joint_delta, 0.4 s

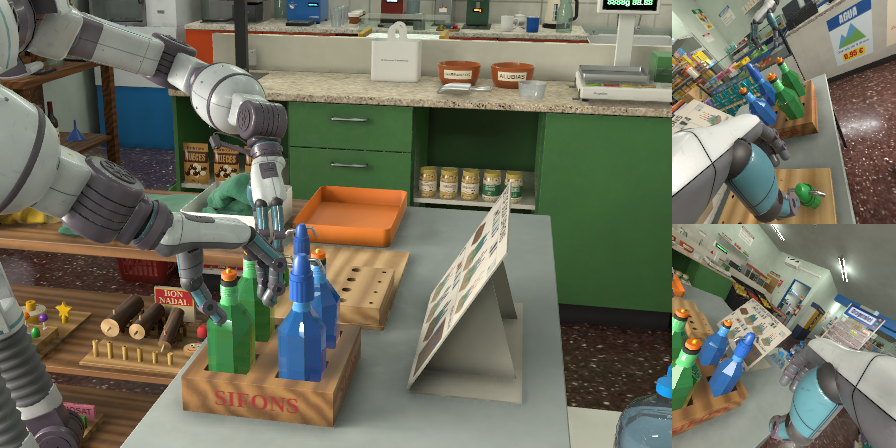R joints 41 105 -64 129 2 -9 83, 480 -445 256, 30 10 -95, 89 32 32, 49, tips 22 23 153, 30 93 154, 6 93 154. L joints 69 57 -81 119 78 -48 -20, 506 108 146, 0 2 -100, -23 97 1, 53, tips 21 -21 153, 33 -95 155, 9 -95 154. Torso joints 554. Camera 538 -1571 743, 6 95 -32, 100 -6 1

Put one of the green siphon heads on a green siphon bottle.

R500501500501500499500501t500500500i500500500m500500500 L469499493474497532460499t500500500i500500500m500500500
